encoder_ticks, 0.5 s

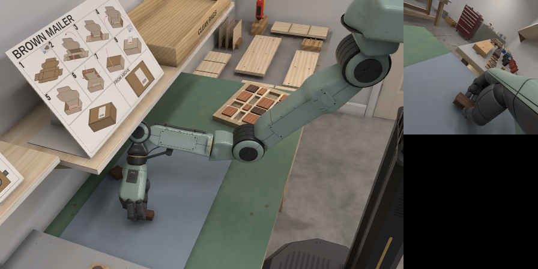R joints -17 38 65 37 -96 -76, 635 303 49, 1 0 -100, -17 99 0, 21, tips 20 36 148, 30 77 150, 8 76 150, -13 50 69. Torso joints 621. Base. Camera 122 996 1050, 30 -71 -64, -93 -36 -3
1852,2482,2786,2467,960,1178,21,20,36,148,30,77,150,8,76,150,-13,50,69,621,0,0,2048

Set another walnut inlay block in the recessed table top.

1917,2400,2980,2470,894,1281,7,22,62,139,29,64,146,7,62,145,-13,50,68,621,0,0,2048
